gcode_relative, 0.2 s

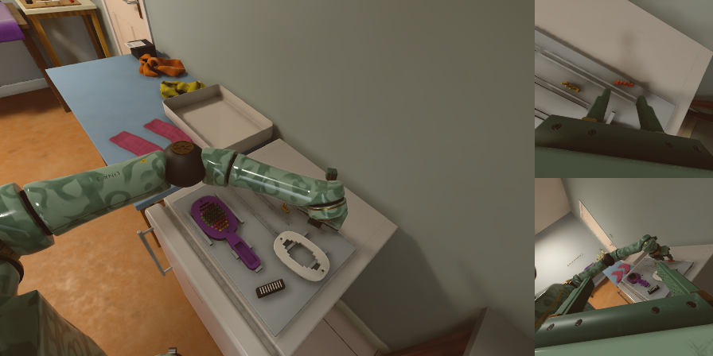R 384 -196 335, 31 95 -5, 87 -30 -39, 110. L 671 156 56, 40 20 -89, 43 -90 -1, 46. Camera 300 -51 613, 42 53 -74, 84 -54 10

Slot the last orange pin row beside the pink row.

T2 G91 G1 X1.8 Y-1.4 Z0.1 A0.1 B-0.1 C0.6 S46.3
